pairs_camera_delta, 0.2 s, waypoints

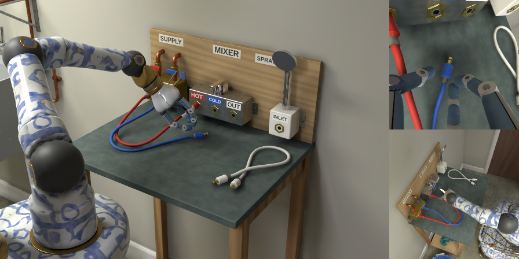R -14 -17 1582, 64 68 35, 13 35 -93, 23, tips 0 -41 146, 7 4 147, -8 3 147. Base. Camera 763, -1 -89 -46

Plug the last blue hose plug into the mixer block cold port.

position x=+4 y=+8 z=+1 rotation rx=+0.0 ry=-0.4 rz=-0.2 grip=-1 thumb thumb_x=+0 thumb_y=+0 thumb_z=+0 index index_x=+0 index_y=+0 index_z=+0 middle middle_x=+0 middle_y=+0 middle_z=+0 | base forward=+0 left=+0 turn_left=+0.0
